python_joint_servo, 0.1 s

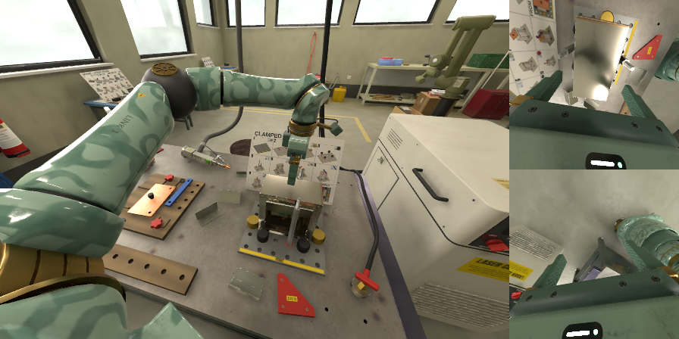R joints 49 120 -53 129 -101 84 -74, 267 -481 251, -1 0 -100, -91 42 1, 110. L joints 119 27 -112 79 -100 100 -60, 564 172 300, 0 1 -100, -97 -25 0, 110. Torso joints 310. Base. Head 33 37. Camera 150 47 610, 67 44 -60, 55 -84 0
right.servo_j([0.849, 2.087, -0.921, 2.255, -1.765, 1.462, -1.296])
right.gripper.move(0.110)
left.servo_j([2.085, 0.478, -1.948, 1.374, -1.752, 1.747, -1.048])
left.gripper.move(0.110)
torso.move(0.310)
base.move(0.000, 0.000, 0.000)
head.move(0.580, 0.646)

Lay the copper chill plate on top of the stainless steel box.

right.servo_j([0.849, 2.086, -0.918, 2.258, -1.767, 1.463, -1.293])
left.servo_j([2.085, 0.479, -1.948, 1.374, -1.752, 1.746, -1.049])
base.move(-0.009, 0.040, -0.070)
